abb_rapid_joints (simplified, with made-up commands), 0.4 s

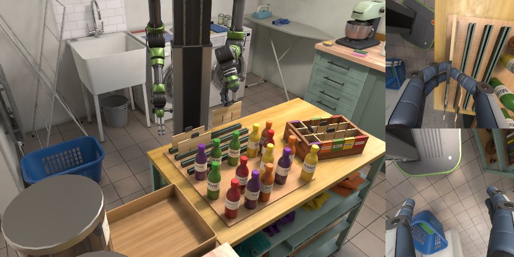R joints 3 -24 63 -2 -74 -1, 99 -225 696, 9 0 -100, 100 -1 9, 126, tips 0 -75 146, 12 74 147, -12 74 147. L joints -24 -1 110 -26 -85 -135, 462 91 1043, -7 -3 -100, 91 41 -8, 0, tips 0 7 144, 12 -9 146, -12 -8 147. Torso joints 829. Base. Camera 1658 -284 1731, -82 14 -56, 16 99 1
T_ROB_R: MoveAbsJ [3.0,-24.2,63.5,-1.6,-74.0,-1.5], v10, fine, tool0;
T_ROB_R: g_MoveTo 126.1;
T_ROB_R: Set_thumb [0.0,-74.9,145.6];
T_ROB_R: Set_index [11.5,73.7,146.7];
T_ROB_R: Set_middle [-11.5,73.7,146.7];
T_ROB_L: MoveAbsJ [-24.4,-1.2,110.3,-25.9,-84.5,-134.6], v10, fine, tool0;
T_ROB_L: g_MoveTo 0.0;
T_ROB_L: Set_thumb [0.0,7.4,144.4];
T_ROB_L: Set_index [11.5,-8.6,146.0];
T_ROB_L: Set_middle [-11.5,-8.4,146.5];
Set_torso [829.0];
Set_base [0.0,0.0,0.0];

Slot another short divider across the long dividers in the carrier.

T_ROB_R: MoveAbsJ [2.9,-24.2,63.5,-1.5,-74.0,-1.4], v10, fine, tool0;
T_ROB_R: Set_index [11.5,73.6,146.8];
T_ROB_R: Set_middle [-11.5,73.6,146.8];
T_ROB_L: MoveAbsJ [-16.1,5.4,120.0,-26.3,-99.8,-141.1], v300, fine, tool0;
T_ROB_L: g_MoveTo 0.4;
T_ROB_L: Set_thumb [0.0,-13.7,132.4];
T_ROB_L: Set_index [11.5,8.8,137.5];
T_ROB_L: Set_middle [-11.5,11.0,136.9];
